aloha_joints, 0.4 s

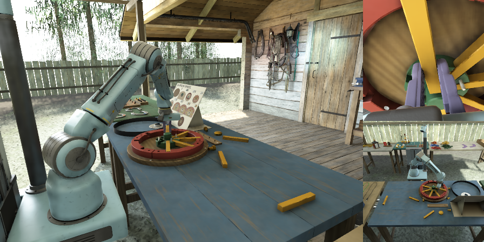R joints -21 45 31 89 -44 63 -24, 500 361 76, 0 0 -100, 92 -38 1, 17. Torso joints 509. Base. Camera 96 -670 413, 42 87 -25, 90 -44 -3
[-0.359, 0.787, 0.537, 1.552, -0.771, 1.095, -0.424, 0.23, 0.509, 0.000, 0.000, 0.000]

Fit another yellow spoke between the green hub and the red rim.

[-0.359, 0.800, 0.532, 1.563, -0.773, 1.069, -0.414, 0.00, 0.509, 0.000, 0.000, 0.000]
